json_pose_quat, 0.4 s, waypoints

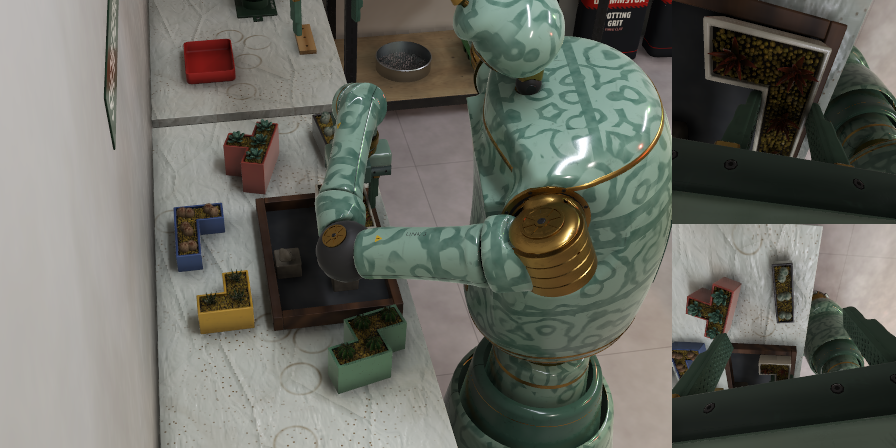R 401 -420 281, 0 -1 -100, -90 -44 0, 110. L 344 -148 67, 0 0 -100, -99 -16 0, 44. Base. Camera 374 1191 1191, 0 -75 -66, -100 -1 0
{"right": {"position": [0.401, -0.420, 0.281], "rotation": [0.003, 0.848, -0.530, 0.002], "gripper": 0.110}, "left": {"position": [0.344, -0.148, 0.067], "rotation": [0.001, -0.762, 0.647, -0.002], "gripper": 0.044}, "base": [0.000, 0.000, 0.000]}

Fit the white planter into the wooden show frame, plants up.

{"right": {"position": [0.401, -0.421, 0.281]}, "left": {"position": [0.344, -0.149, 0.059], "gripper": 0.030}}
